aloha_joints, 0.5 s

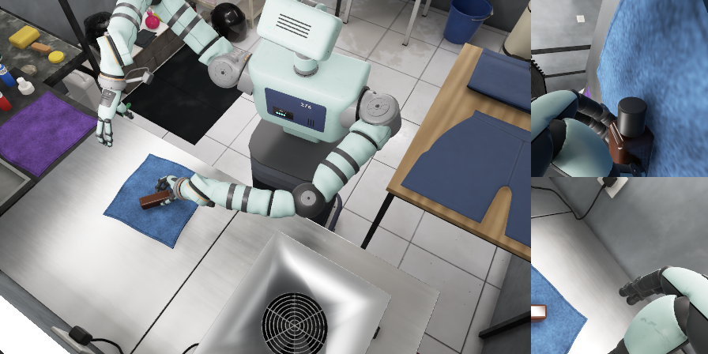R joints 35 130 -11 116 133 -66 46, 421 -371 263, 0 0 -100, 100 0 0, 81, tips 13 -10 103, 18 89 104, 3 90 105. L joints 84 2 -65 66 100 -45 -71, 456 -284 23, 50 -50 -71, 71 71 0, 28, tips 12 -18 105, 17 -59 105, 3 -59 105. Torso joints 228. Base. Camera 838 258 1051, -48 -24 -85, -43 90 -1
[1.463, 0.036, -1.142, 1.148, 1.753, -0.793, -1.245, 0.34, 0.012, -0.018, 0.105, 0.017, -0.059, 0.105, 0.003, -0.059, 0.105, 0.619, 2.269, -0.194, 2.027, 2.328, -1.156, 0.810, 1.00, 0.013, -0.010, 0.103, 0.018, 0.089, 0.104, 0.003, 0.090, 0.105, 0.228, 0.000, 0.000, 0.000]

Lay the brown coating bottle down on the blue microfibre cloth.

[1.463, 0.035, -1.142, 1.147, 1.753, -0.793, -1.246, 0.53, 0.012, -0.010, 0.104, 0.017, -0.067, 0.105, 0.003, -0.067, 0.105, 0.620, 2.269, -0.195, 2.027, 2.328, -1.156, 0.810, 1.00, 0.013, -0.010, 0.103, 0.018, 0.089, 0.104, 0.003, 0.090, 0.105, 0.228, 0.000, 0.000, 0.000]
